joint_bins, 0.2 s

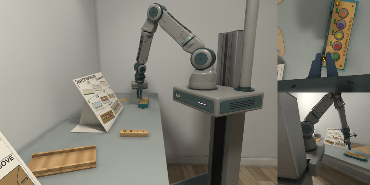R joints 53 40 -4 123 -60 11 -75, 278 -407 76, -6 -28 -96, -98 20 0, 9. Torso joints 615. Base. Camera 736 759 362, -36 -91 -20, -93 37 -3

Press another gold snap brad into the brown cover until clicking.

152 133 133 117 137 133 118 0 128 128 128 128
